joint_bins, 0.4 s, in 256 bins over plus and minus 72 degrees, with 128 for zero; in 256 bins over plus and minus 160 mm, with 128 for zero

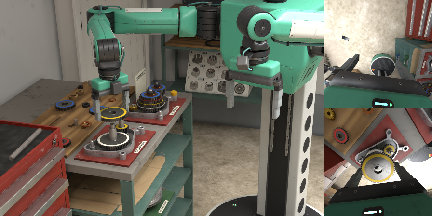R joints 95 55 -93 103 -87 91 -25, 584 -304 132, -1 -1 -100, -96 29 0, 96. L joints 115 35 -101 76 -71 98 -139, 676 237 306, 0 0 -100, 0 -100 0, 110. Torso joints 599. Base. Camera 1765 771 836, -74 -55 -40, -58 81 -3

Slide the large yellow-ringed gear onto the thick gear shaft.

126 126 127 126 126 125 127 198 128 128 128 128 128 128 128 255 129 128 128 128
